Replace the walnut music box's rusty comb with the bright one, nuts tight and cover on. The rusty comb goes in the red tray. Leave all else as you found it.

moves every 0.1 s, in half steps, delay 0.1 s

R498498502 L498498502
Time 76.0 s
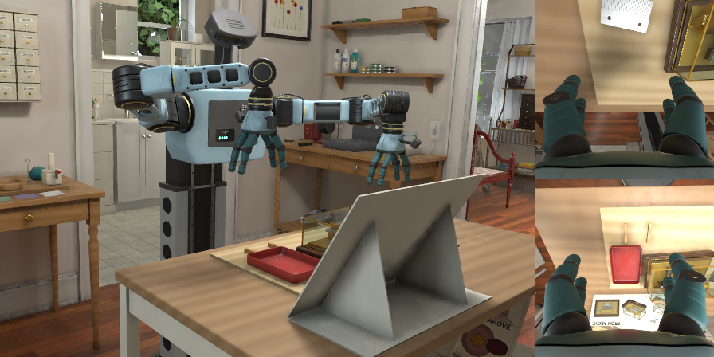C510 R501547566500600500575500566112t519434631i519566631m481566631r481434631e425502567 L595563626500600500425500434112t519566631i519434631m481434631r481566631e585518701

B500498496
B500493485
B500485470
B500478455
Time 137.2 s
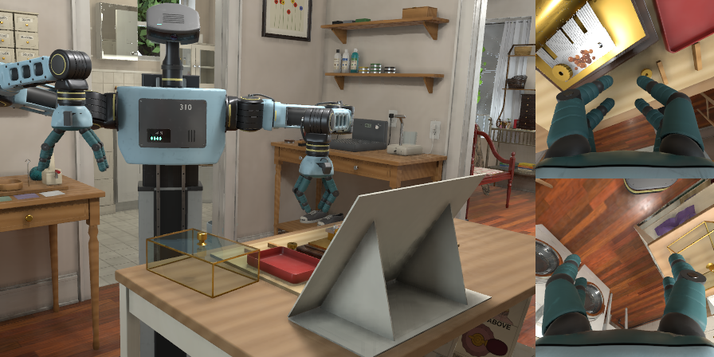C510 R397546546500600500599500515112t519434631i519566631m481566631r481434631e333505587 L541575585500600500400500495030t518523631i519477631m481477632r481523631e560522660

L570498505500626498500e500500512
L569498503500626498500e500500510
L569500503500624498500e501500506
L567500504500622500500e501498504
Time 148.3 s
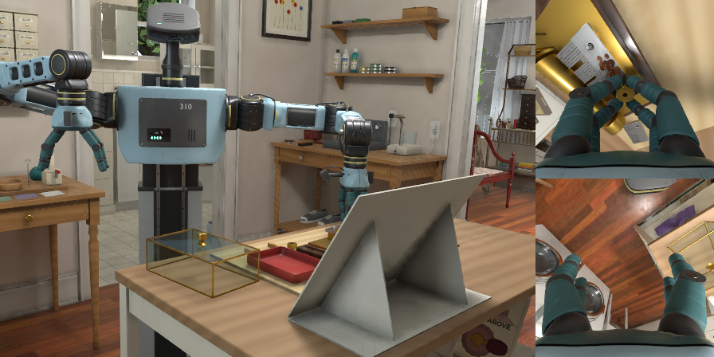C510 R397546546500600500599500515112t519434631i519566631m481566631r481434631e333504588 L563582586500600500484500599000t519507631i519491631m481492631r481509631e560523662

L498498502500492500500t500499500i500501500m500502500r500498500
L498498502500478500500t500489494i500517491m500518491r500482491
L498498502500448500500t500482489i500527483m500527483r500473483
L498498502500410500500t500481489i500528482m500528481r500472481
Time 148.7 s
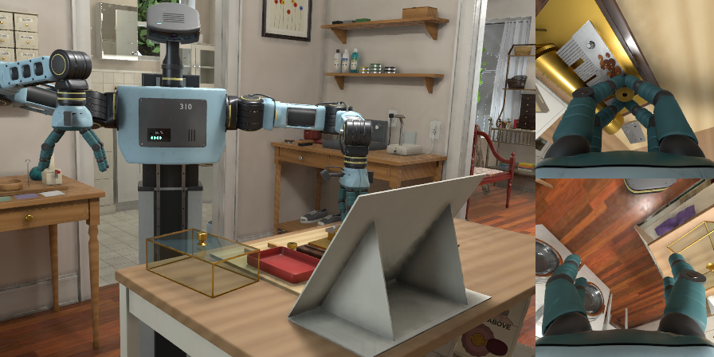C510 R397546546500600500599500515112t519434631i519566631m481566631r481434631e333504588 L563582586500600500474500596000t519505630i519494630m481494631r481505631e560523663

L498498502500380500500t499478487i500532478m500533476r500468477
L498498502500362500500t499475484i500536472m500537471r500465472
L498498500500356500500t499473480i500539466m500540465r500462466
L498498502500354500500t500470477i500541461m500543459r500459461
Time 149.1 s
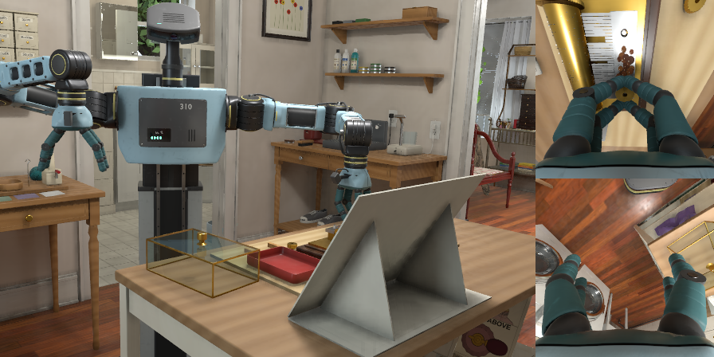C510 R397546546500600500599500515112t519434631i519566631m481566631r481434631e333504588 L563582586500600500424500565000t519504630i519495630m481495631r481504630e560523662

L498498502500352500500t500468474i500544455m500545453r500457455
L498498502500352500500
L498498500500352498500
Re502500500 L498498500500352498500e500494498
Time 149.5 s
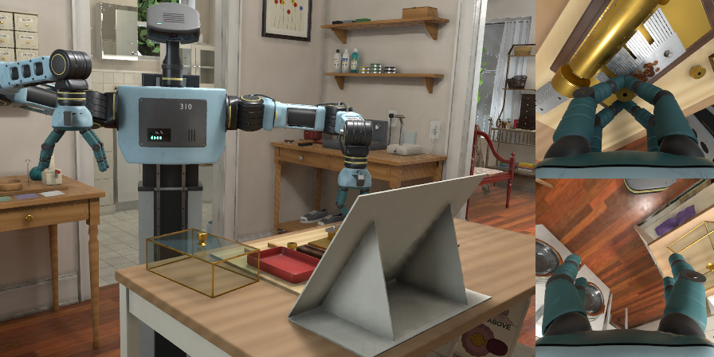C510 R397546546500600500599500515112t519434631i519566631m481566631r481434631e333504588 L563582586500600500401500489000t519503629i519495630m481495631r481504630e560523662

L496498501500352500500
L498498500498352500500
L498498500498354500500
L498498500500354500500
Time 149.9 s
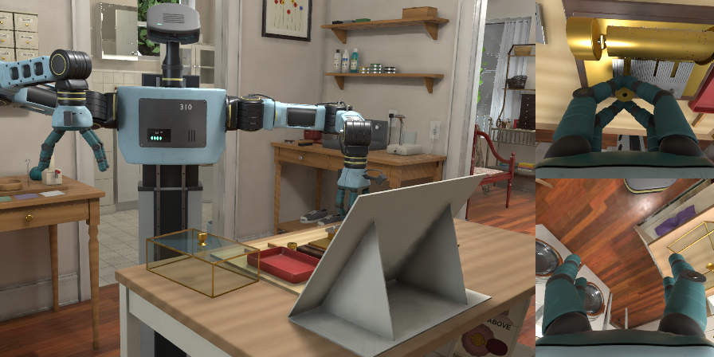C510 R397546546500600500599500515112t519434631i519566631m481566631r481434631e333504588 L563582586500600500440500420000t519503629i519495630m481495631r481504630e560523662

L498498500500354500500
L498498500500352500500
L498498502500352500500
L498498502500352500500
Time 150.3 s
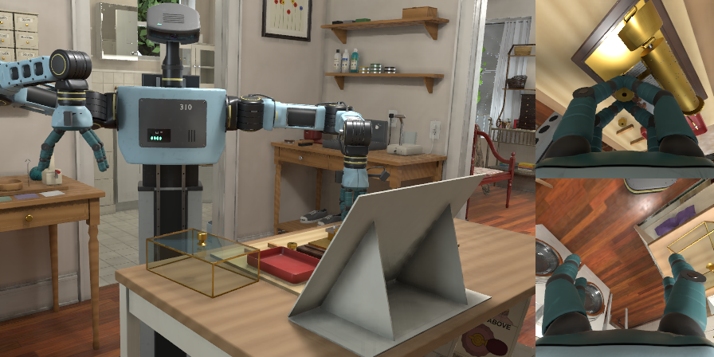C510 R397546546500600500599500515112t519434631i519566631m481566631r481434631e333504588 L563582586500600500516500401000t519503629i519495630m481495631r481504630e560523662

L498498502500352500500
L498498502500354500500
L498498502500354500500
L498498500500354500500
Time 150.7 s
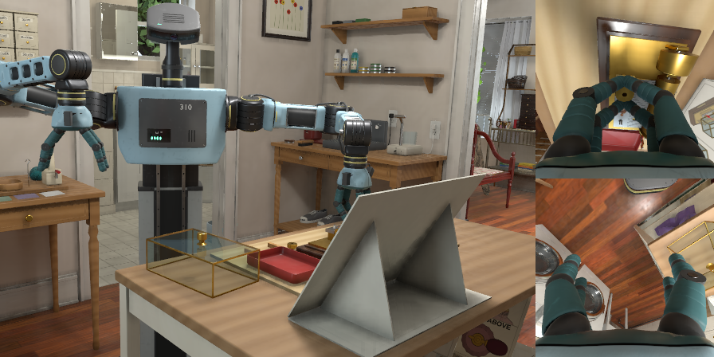C510 R397546546500600500599500515112t519434631i519566631m481566631r481434631e333504588 L563582586500600500588500453000t519503629i519495630m481495631r481504630e560523663

L498498500500352500500
L498498500498352500500
L498498502498352500500e502496500
L498498502498352500500
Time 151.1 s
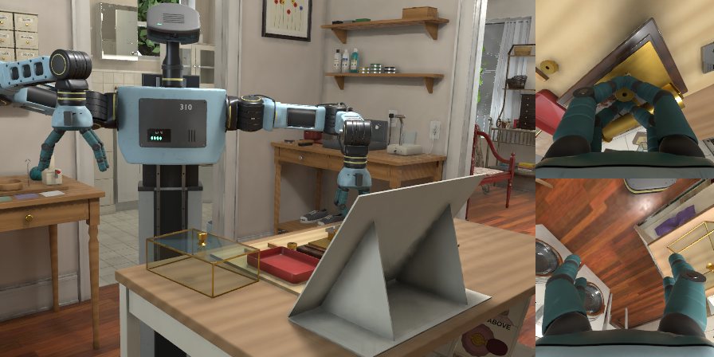C510 R397546547500600500599500515112t519434631i519566631m481566631r481434631e333504588 L563582586501600500595500532000t519503629i519495630m481495631r481504630e560523663

L498498502500352502500
L498498500500354502500
L498498500500378500500
L498498500500420500500
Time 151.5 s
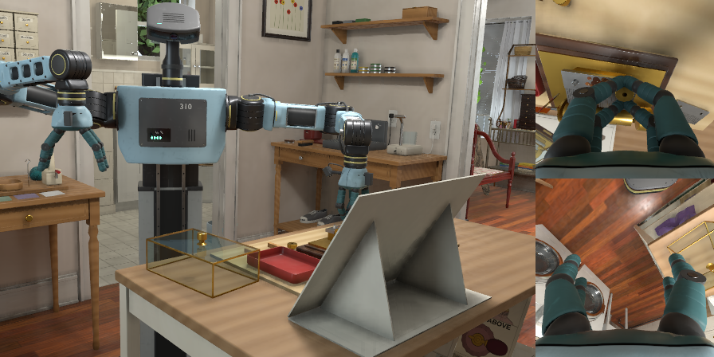C510 R397546546500600500599500515112t519434631i519566631m481566631r481434631e333504588 L563582586500600500551500586000t519503629i519495630m481495631r481504630e560523662

hold
hold
Lt499472480i500540464m500541462r500461464
Lt499477485i500535472m500536471r500466472
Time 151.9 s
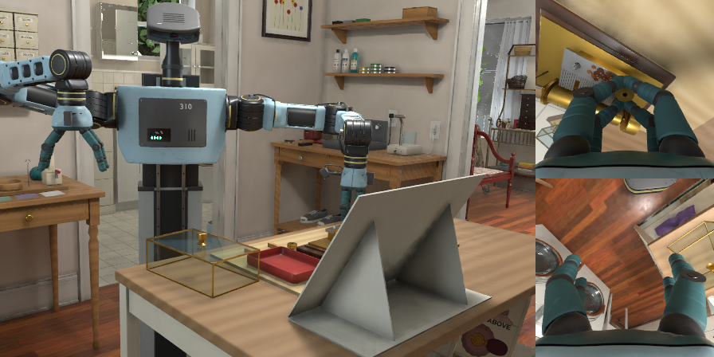C510 R397546546500600500599500515112t519434631i519566631m481566631r481434631e333504588 L563582586500600500528500596000t519504629i519495630m481495631r481504630e560523662

L498498502500502500500i500535473r500466473
L498498502500516500500t500484490i500526482m500527481r500475482
L498498502500536500500t500499498i500507495m500507494r500494495
L498498502500572500500t500510501i500492500m500492499r500509500
L498498502500606498500t500511502i500490501m500490501r500510501
